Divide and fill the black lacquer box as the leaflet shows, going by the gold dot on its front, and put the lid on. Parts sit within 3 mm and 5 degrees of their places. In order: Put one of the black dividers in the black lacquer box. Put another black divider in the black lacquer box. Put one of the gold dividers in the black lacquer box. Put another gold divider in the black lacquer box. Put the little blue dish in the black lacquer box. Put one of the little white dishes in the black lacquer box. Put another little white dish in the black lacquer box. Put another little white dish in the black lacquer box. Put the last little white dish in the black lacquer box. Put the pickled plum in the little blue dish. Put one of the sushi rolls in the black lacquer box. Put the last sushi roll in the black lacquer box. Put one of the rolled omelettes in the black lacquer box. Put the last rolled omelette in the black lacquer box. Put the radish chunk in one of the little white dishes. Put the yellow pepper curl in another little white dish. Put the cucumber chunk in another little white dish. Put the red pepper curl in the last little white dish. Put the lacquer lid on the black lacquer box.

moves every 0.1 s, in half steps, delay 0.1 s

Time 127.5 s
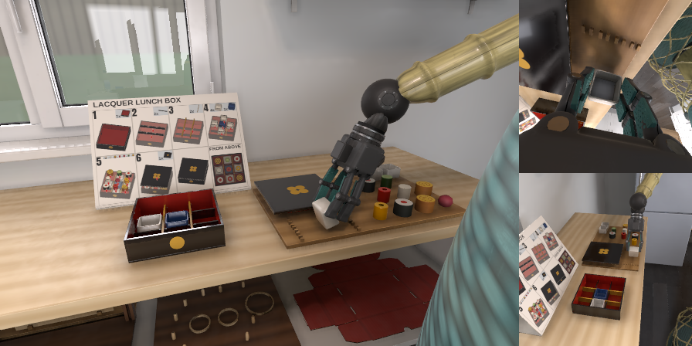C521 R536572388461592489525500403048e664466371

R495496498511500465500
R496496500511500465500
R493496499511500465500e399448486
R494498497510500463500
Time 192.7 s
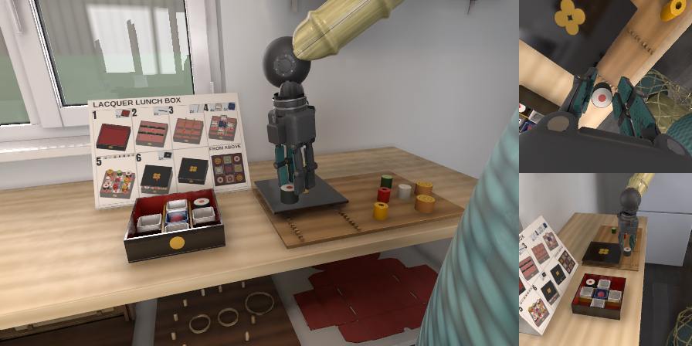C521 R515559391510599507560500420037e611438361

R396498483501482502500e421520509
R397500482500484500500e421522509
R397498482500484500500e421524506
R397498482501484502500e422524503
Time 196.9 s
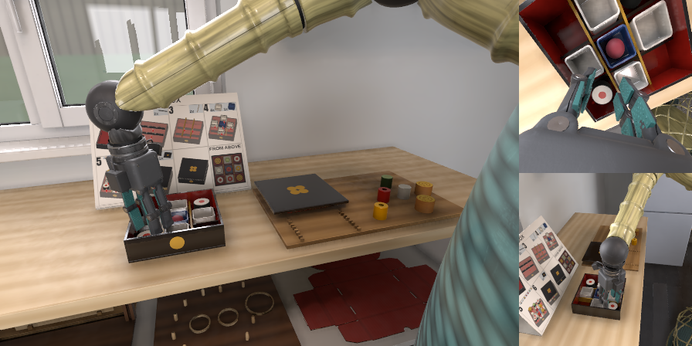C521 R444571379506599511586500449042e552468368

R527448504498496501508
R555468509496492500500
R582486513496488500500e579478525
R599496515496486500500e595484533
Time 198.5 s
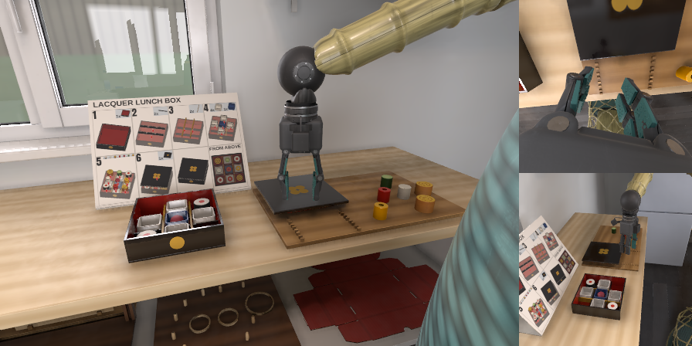C521 R523563390502600500599498487050e631462380

R604500517495484498500e604522483
R604500517495484498500e604524478
R606500516495486498500e603528476
R604500517495486498500e605528471
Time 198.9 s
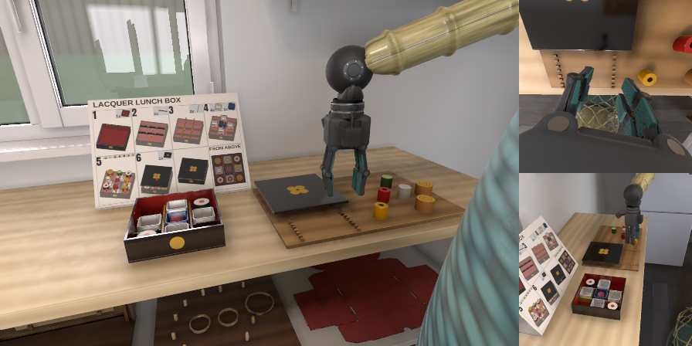C521 R549563394501600496600499500050e661469375

R604502517495484498500e597530466
R604500517495486498500e595530460
R604500517496488500500e591532458
R604502517496488500500e587534455
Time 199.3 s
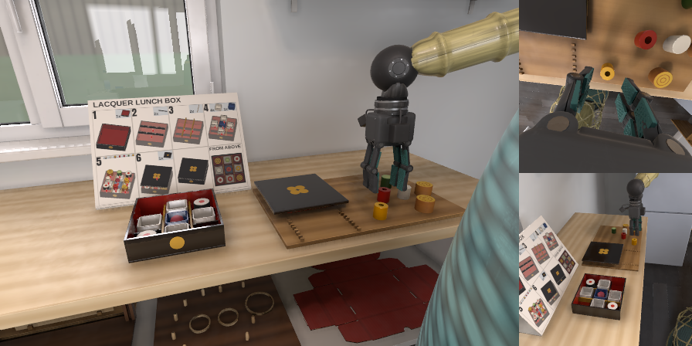C521 R570563397501600493599499510050e678474369

R604506517495488498500e582536454
R597510516496486497500e572536457
R585516514496484497500e560534463
R558520510496488497500
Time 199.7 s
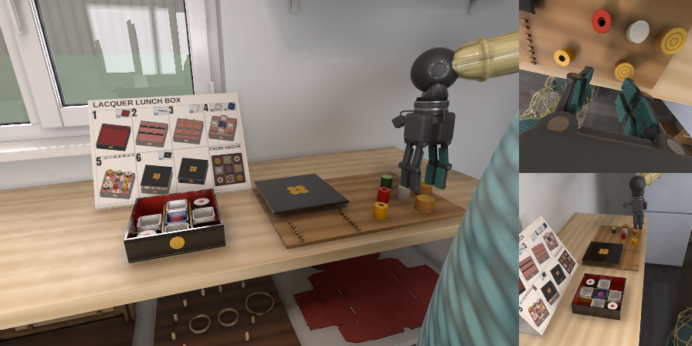C521 R594566400502599489598500522050e700485356

R529522507497494499500
R509514504
hold
hold
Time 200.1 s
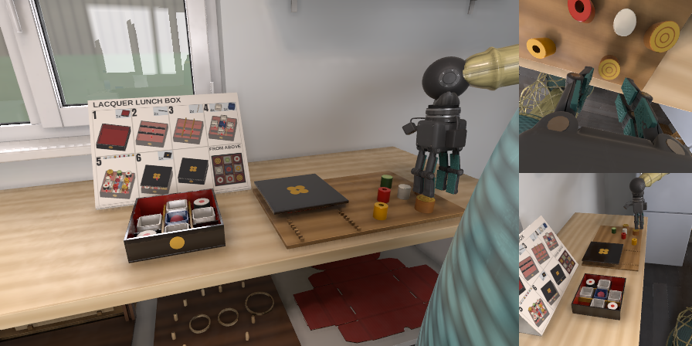C521 R598569401502599488597501525050e702487355

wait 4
R497498499
hold
hold
R499500498
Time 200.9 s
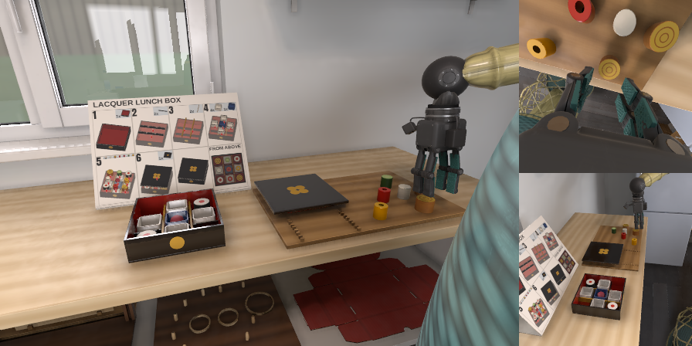C521 R598569401503599488597500525050e702487355

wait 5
R500514500
R501530502
R501532502
R500524500
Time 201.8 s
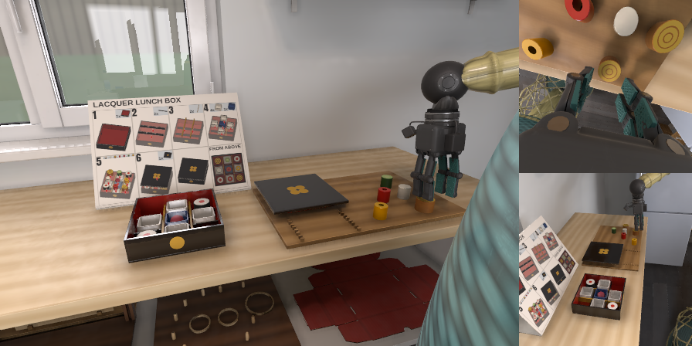C521 R598573401503599488597500525050e701488356

R499512498
Re501508502
hold
R500500500500498500485
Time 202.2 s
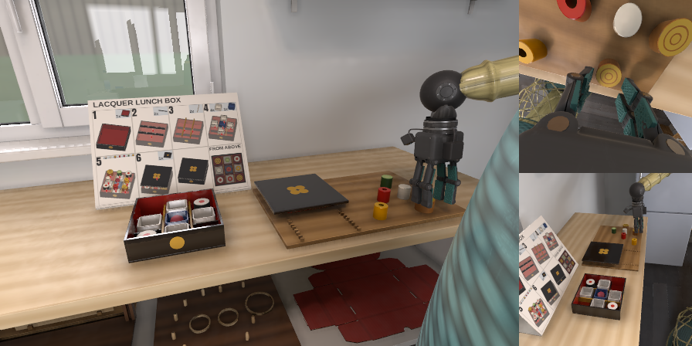C521 R598575401503599488597500525050e702490357

hold
hold
hold
hold
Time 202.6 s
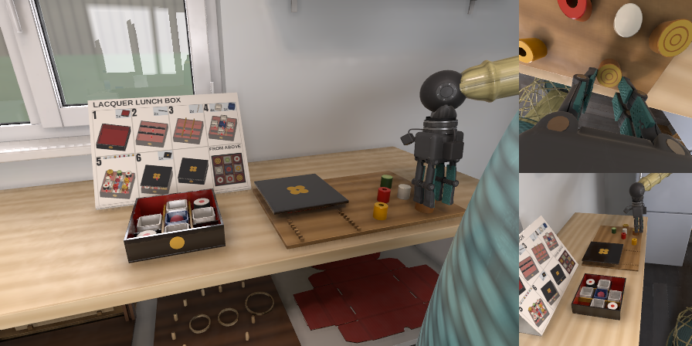C521 R598575401503599488597500526038e702490357

R499500498500500500496
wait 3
R500478500
R498456501
R493436499e497476490
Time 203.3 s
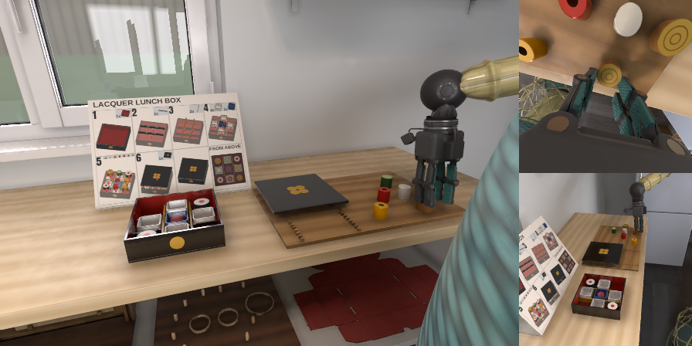C521 R599572401503599488597501526038e702487355

R486432499e491474496
R464450501499496498500e473472512
R439474501499492498500e450472534
R414490501500488500500e433472548
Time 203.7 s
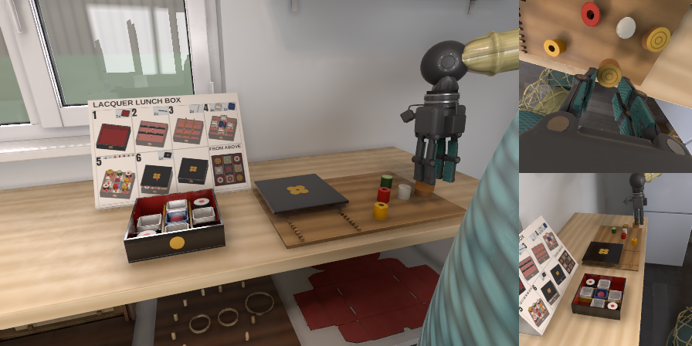C521 R593560401503599488596500528038e696481358

R400496499500486500500e418472555
R394498498500486500500e412478556
R394498498501484502500e412482552
R395498500501484502500e408484549
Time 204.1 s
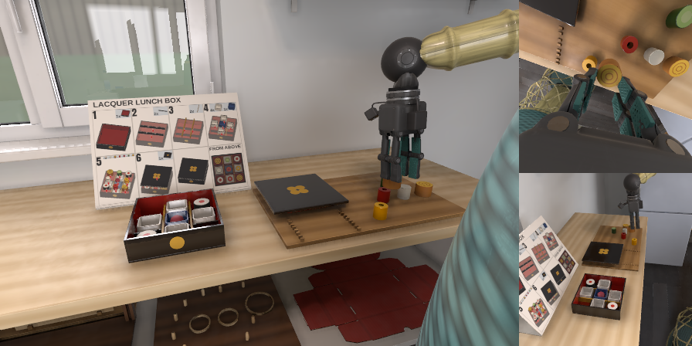C521 R574559401505599488593499536038e681477368

R395498500501486502500e407486546
R393498499501486502500e405490542
R393498499501486502500e404492538
R395498500501486502500e403496534
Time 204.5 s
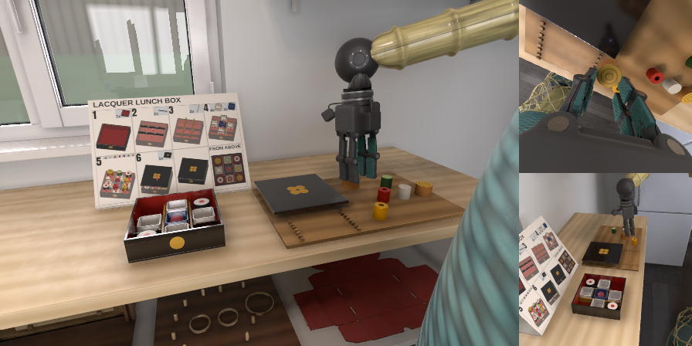C521 R547559401507599489588499548038e654473380

R395500500501484502500e403498532
R395498500501484502500e402502528
R394498500501486502500e401504524
R393498499501486502500e401506519
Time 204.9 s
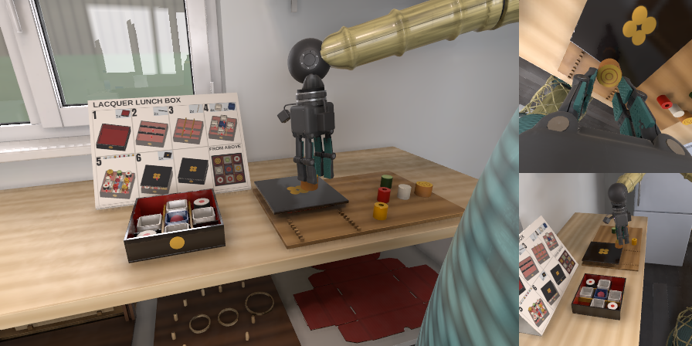C521 R527558401508599490582499557038e637473385

R395498500501486502500e399508516
R395498500501486502500e401510510
R395498500501484502500e399512507
R395500500501484502500e400514504
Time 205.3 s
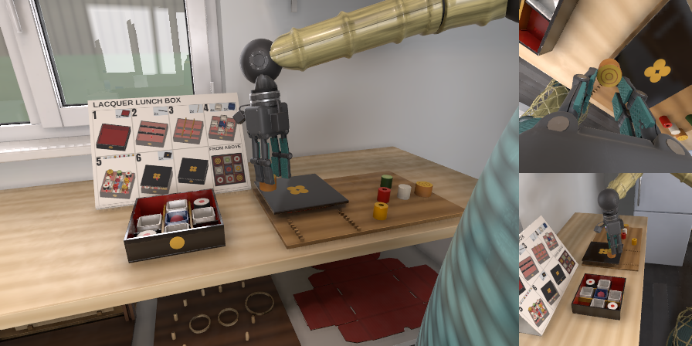C521 R500558401509599491574500567038e609476389

R394498500501486502500e398516500
R394498500501486502500e398520496
R395498500501486502500e399522490
R395500500503486501500e398522484
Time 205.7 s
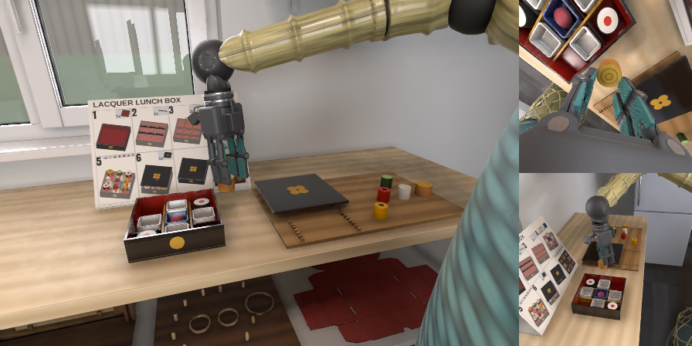C521 R477558401510599491566500575038e586480389

R395500500503488501500e397524481
R394500500501488502500e396528476
R396502501501488502500e399530473
R407508500503488501500e407532471
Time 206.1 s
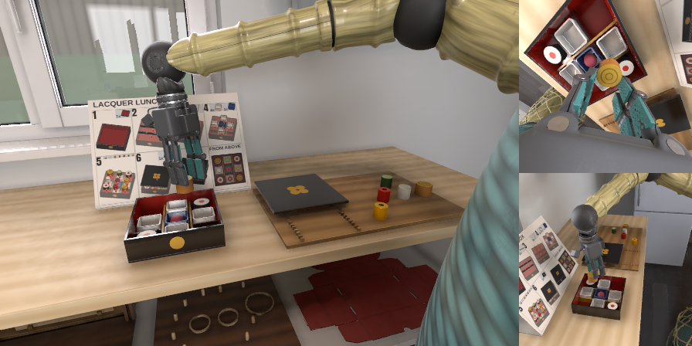C521 R453558401510599492559501581038e562486383

R420514500503488501500e419532471
R446516502501490502500
R472516504501492502500
R492510502
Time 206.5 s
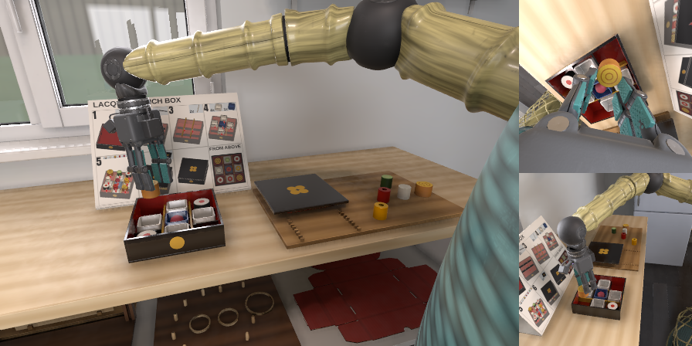C521 R439560400511599493552500585038e549492379

hold
hold
hold
R501500502
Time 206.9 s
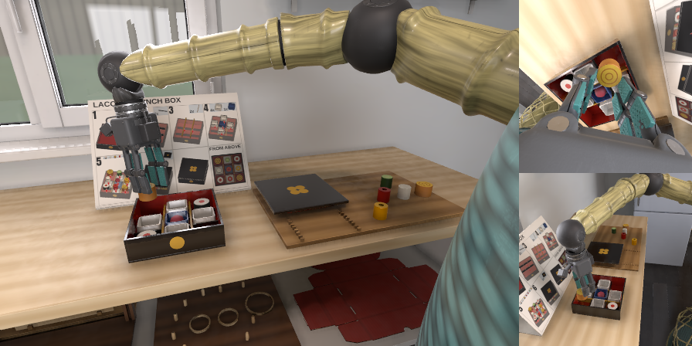C521 R437562401511599494551500586038e548493379

R502500504
hold
hold
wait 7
R501500497
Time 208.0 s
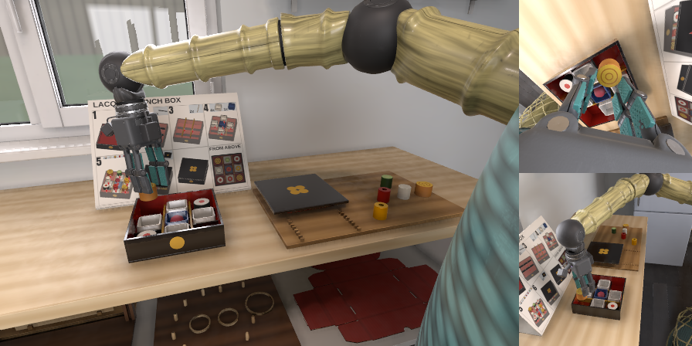C521 R438562401511599494551500586038e548493379

hold
R500498500
hold
hold
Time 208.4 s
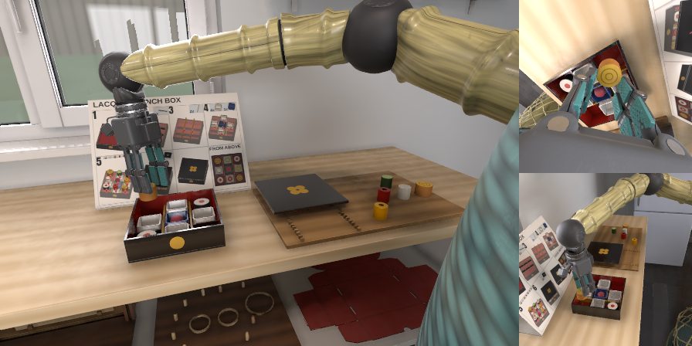C521 R438562401511599494551500586038e549492379

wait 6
R500520500
R500540500
R500550500e500526509
R500550500e500528509
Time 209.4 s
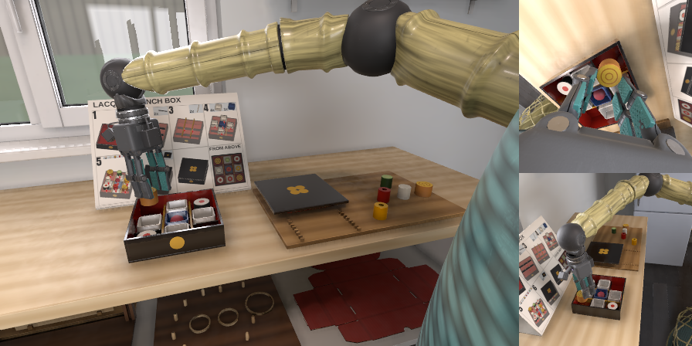C521 R438568401511599494551500586038e548496380

R499540498e498520505
R499526498e500514504
R502512499e502506504
R502504499500500500510
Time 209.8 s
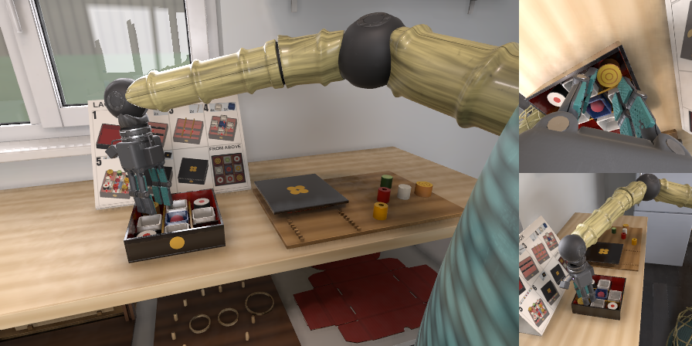C521 R438575401511599494551500586038e548499381

R500500500500500500504
hold
hold
hold
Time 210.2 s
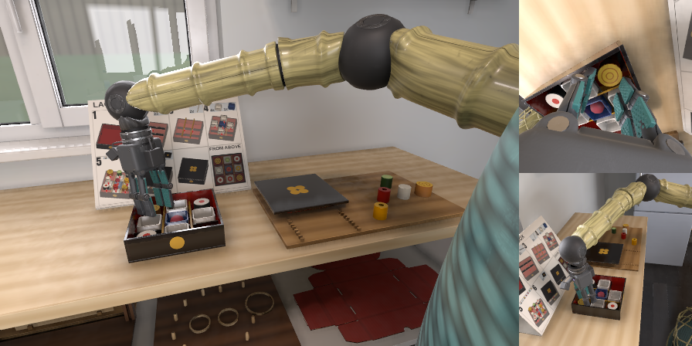C521 R438576401511599494551500586042e548499381

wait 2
R500478500
R502456499
R507448501
R515452503501500502508e520476503
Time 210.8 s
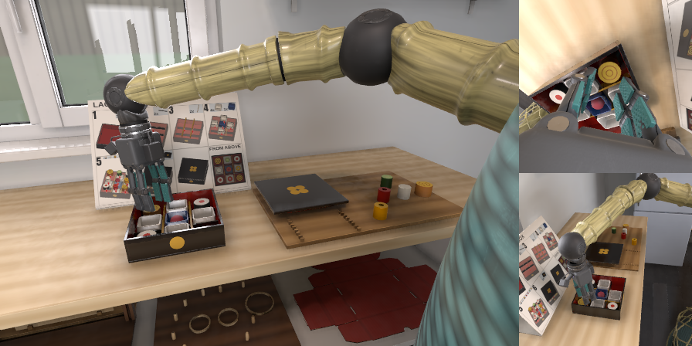C521 R438570401511599494551500586042e549495380

R533468507501504502500e537478514
R553482510503508501500e556472520
R576490514503510501500e579470528
R594496515501512502500e597470532
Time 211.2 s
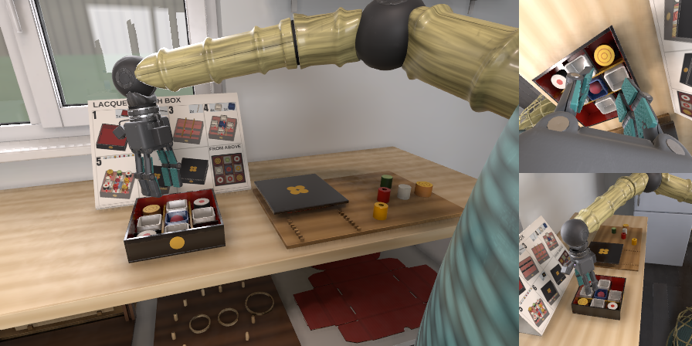C521 R447563403509599495554499584050e561489384

R603500519502514504500e606470529
R603500519504514503500e605472523
R603498519503514501500e603476519
R603500519501514502500e601478514
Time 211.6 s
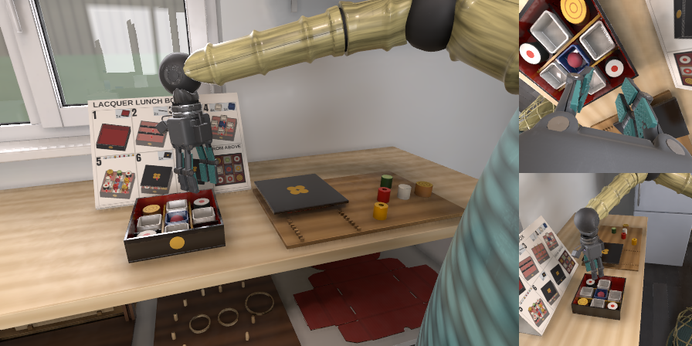C521 R469563406506600497562498578050e585482390

R603500519501514502500e602480509
R603498518503514501500e600484505
R603498519503514501500e600484501
R603500519503514501500e600484496
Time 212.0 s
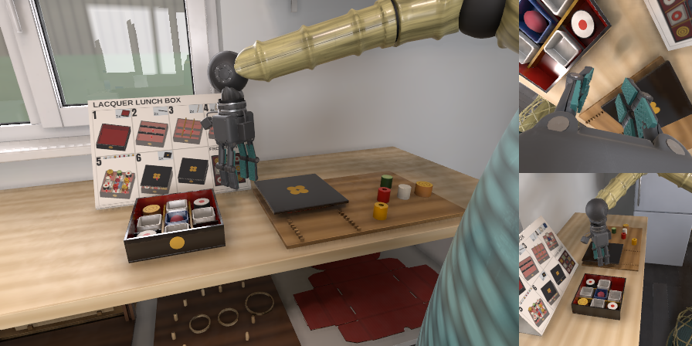C521 R492563411504600499570498571050e608478391

R603500519503514501500e598488493
R603500518503514501500e599490490
R603498518501514502500e599492485
R603498518501514502500e597494482
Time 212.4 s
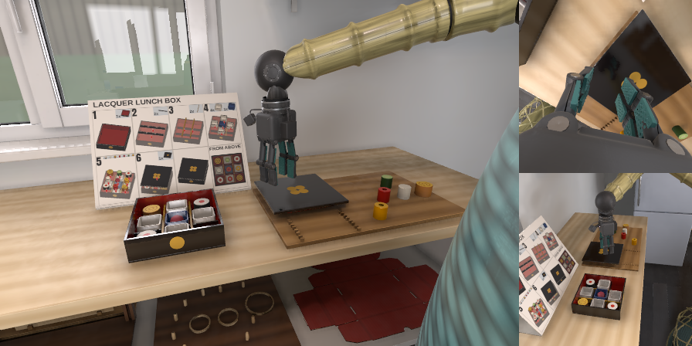C521 R513563414503600501577497564050e625476389

R603500518503514501500e597498477
R601500518504514503500e595500474
R601500518504514503500e594502472
R603498519503514501500e592504469
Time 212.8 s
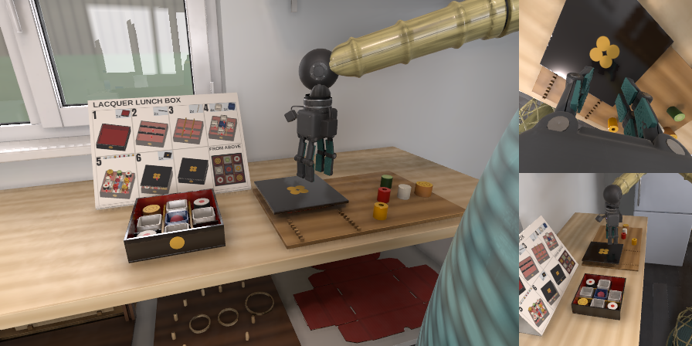C521 R539563419500600503584498554050e653476382

R603500519503514501500e588506466
R601500518503514501500e587508463
R601498518503514501500e585510459
R602500516503512501500e584516457
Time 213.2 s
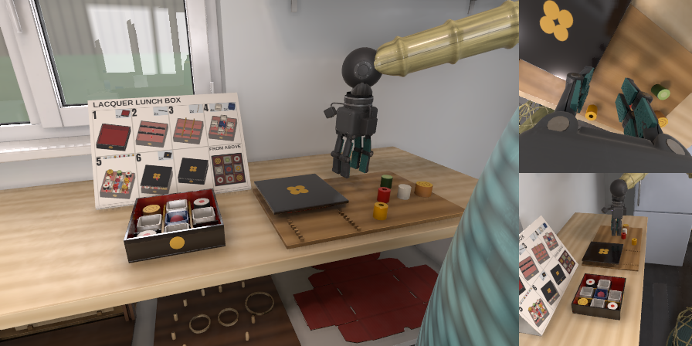C521 R562563423499600506590499544050e673478374

R601500518503512501500e581518456
R602500520503512501500e578520456
R601502518503510501500e575522453
R600506517503510501500e570524453
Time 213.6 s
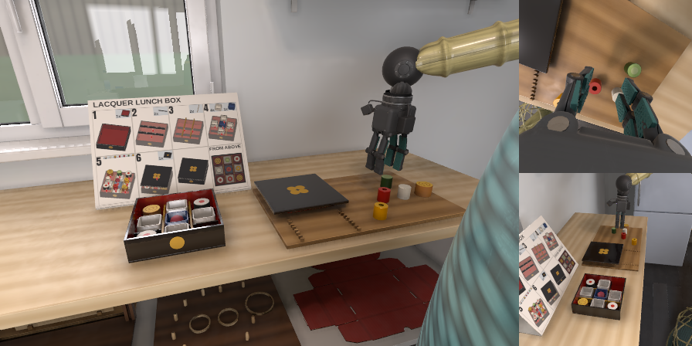C521 R582563426497600508593499537050e687481366

R593510516503514501500e564526454
R581516515504514500500e555524459
R553520510504510500500e536520474
R525520505502506499500e518514491
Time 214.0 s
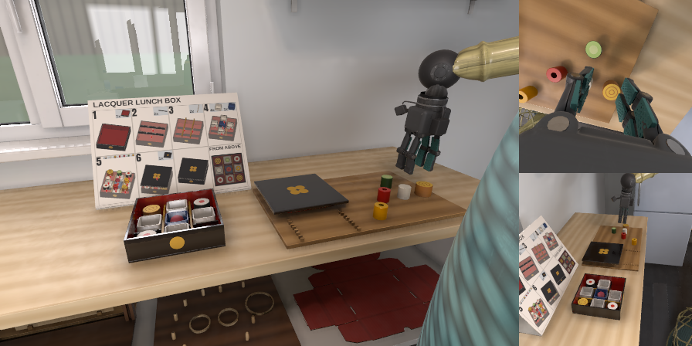C521 R603566430497599511596500528050e701487356

R507514501e504506500
R500504500
R499498498500500500500
hold
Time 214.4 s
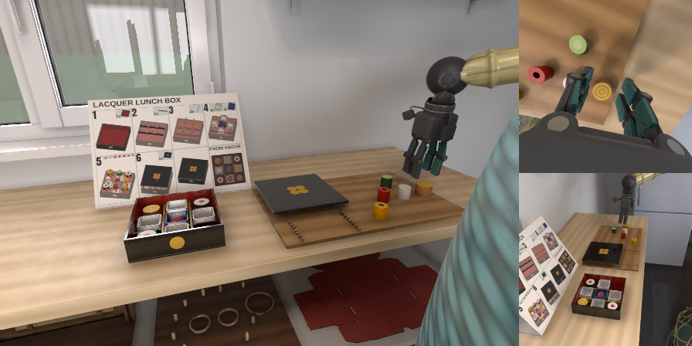C521 R606569431497599512597500525050e704489355

hold
R498500501
hold
R496500500
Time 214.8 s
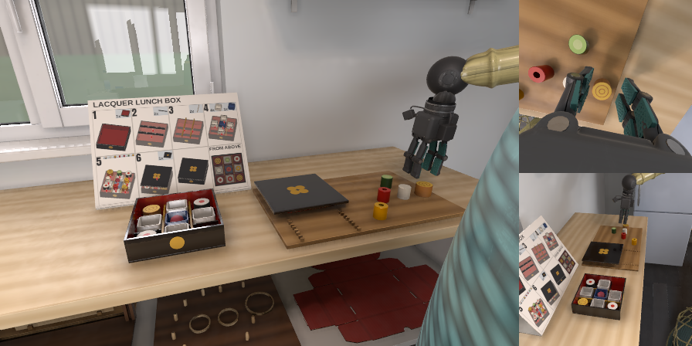C521 R606569431497599512597500525050e703489355

hold
hold
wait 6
R502498499
hold
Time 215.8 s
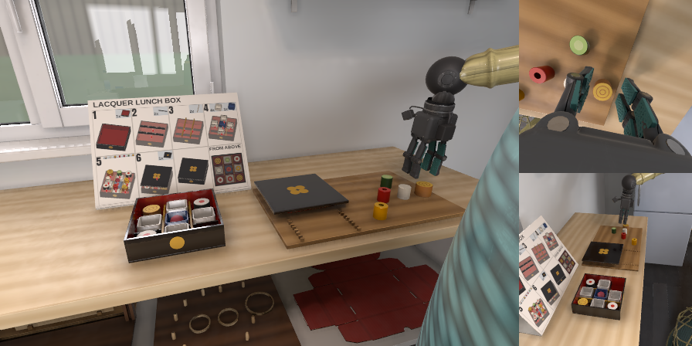C521 R606569431497599512597500525050e703489355

hold
hold
hold
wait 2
R499514498
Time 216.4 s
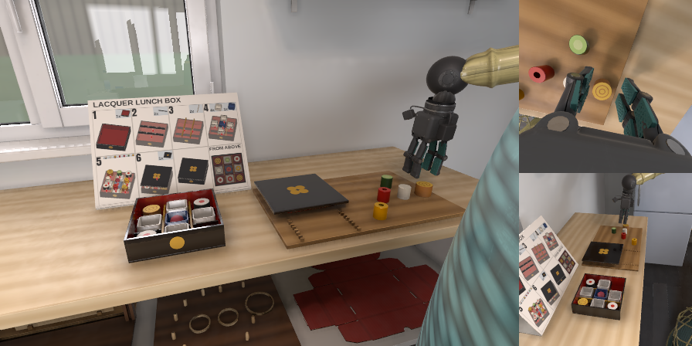C521 R606569431497599512597500525050e703489355

R500530500
R500532500
R498522501
R499512498
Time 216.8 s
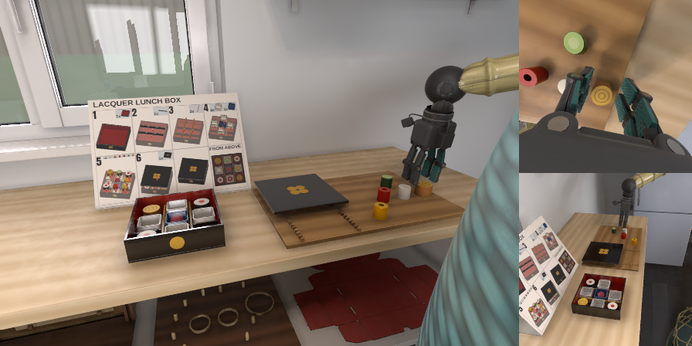C521 R606575431497599511597500525050e703491356

R499504498
hold
R500500500500500500484
hold
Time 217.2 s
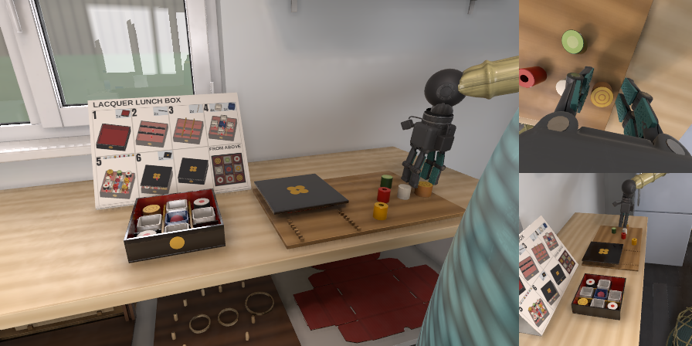C521 R606575431497599512597500525049e703491356

hold
hold
hold
hold
R497478499
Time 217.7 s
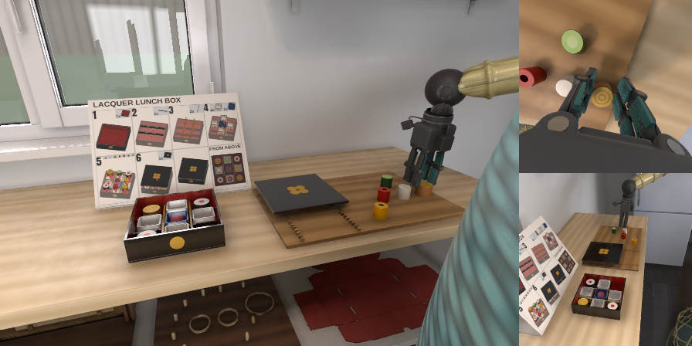C521 R606575431497599511597500525038e703491356

R497454499e502490492
R495438498e501484490
R486434496e494480494
R467450490500496500500e484476504
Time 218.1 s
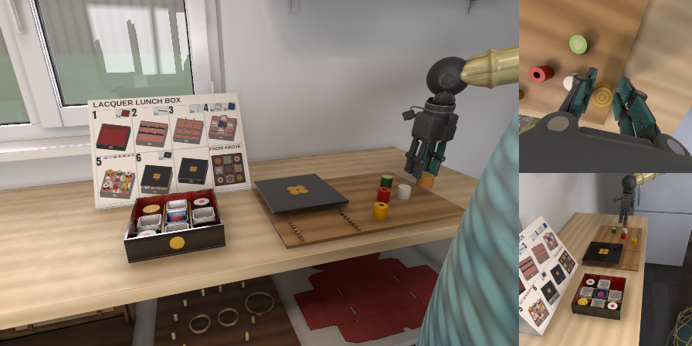C521 R606567431497599512597500525038e703489354

R449472485500492500500e474476514
R426488476500488500500e460476526
R409496470500484500500e449476536
R402498466500484500500e442476540
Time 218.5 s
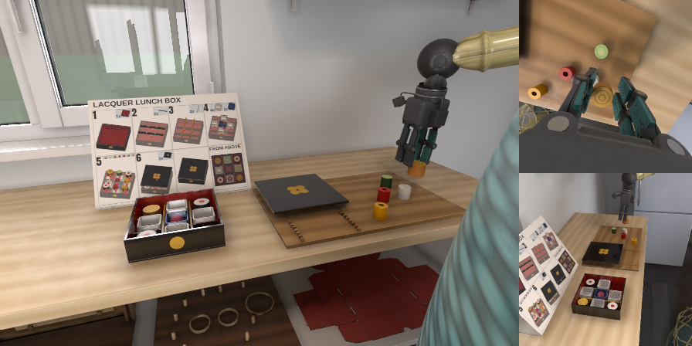C521 R592560426496599512595500532038e694482360

R400496465500484500500e438478540
R400498465498484501500e435480540
R401498467499484503500e432480539
R401498467501484502500e431482537
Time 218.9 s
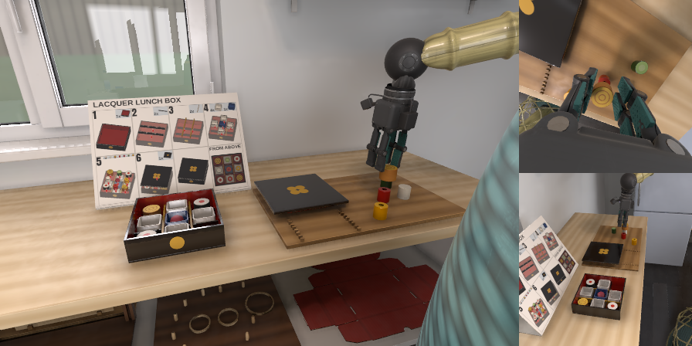C521 R570559419495599511590499544038e680476369

R401498464500484500500e429484536
R402498466498484501500e423484534
R402498469499484503500e422486533
R401498467501484502500e421488531
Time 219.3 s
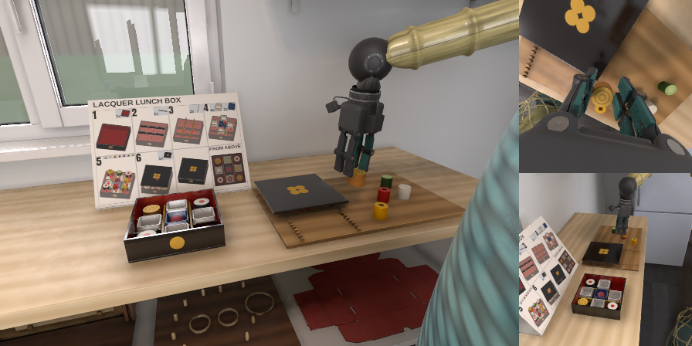C521 R551559412494599510585499553038e667473375

R401498464501484502500e418490528
R401498467500484500500e417492527
R401498467500484500500e413494524
R401498467499484503500e414496521
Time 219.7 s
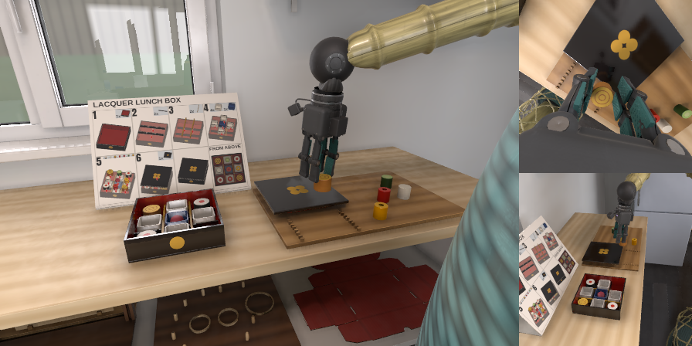C521 R526558404493599509576499564038e642470383

R402498466499484503500e414498517
R402498466501484502500e413500515
R401498467501484502500e409502513
R401498467500486500500e409502508
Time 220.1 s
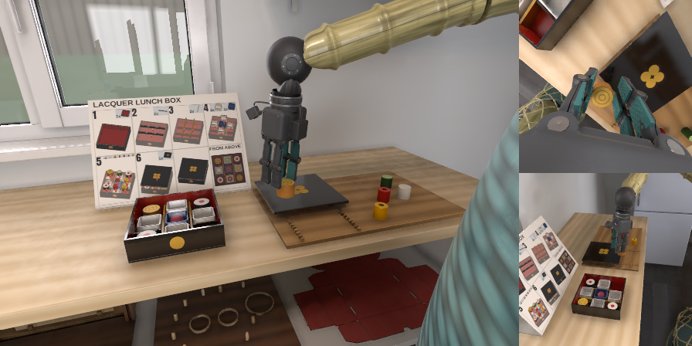C521 R504558397492599508568500573038e622470386

R402500466500486500500e408506506
R402500466501488502500e409508504
R403502468501488502500e411508500
R409506470501486502500e415512498
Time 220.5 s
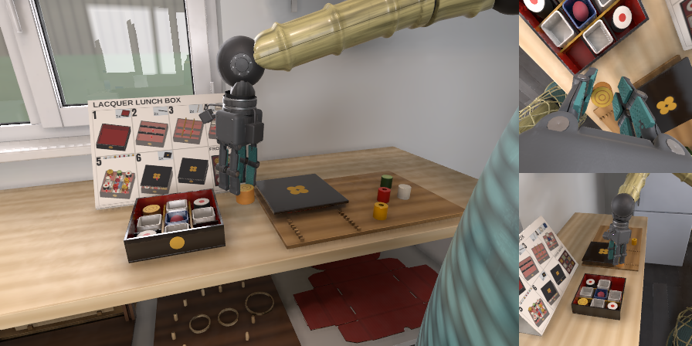C521 R482558390491599507560500580038e601472387

R420510473501484502500e426516497
R445516482501488502500e450518500
R472518490499492503500
R491510496
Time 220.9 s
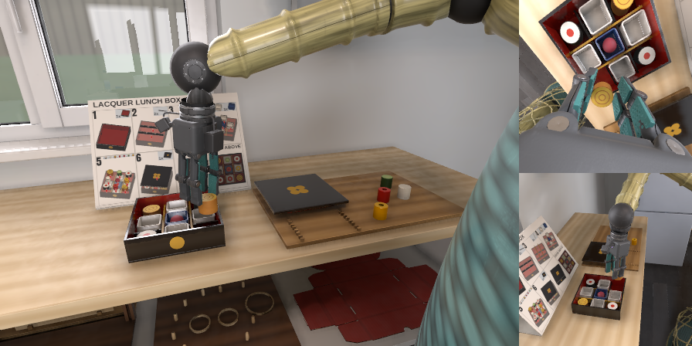C521 R467561385491599507553499585038e590474387

R497504499500498500500
R500500500
hold
hold
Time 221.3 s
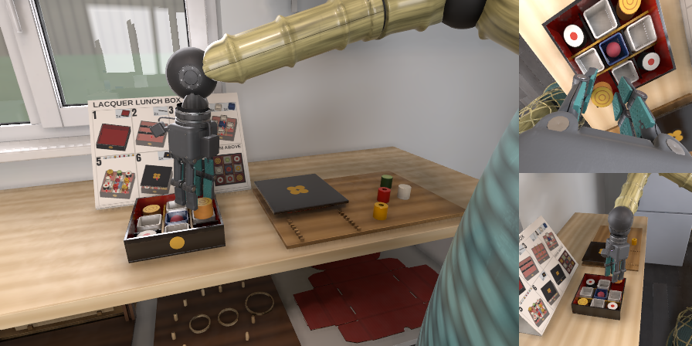C521 R466562384490599506550500586038e588476387

hold
hold
R501500502
hold
hold
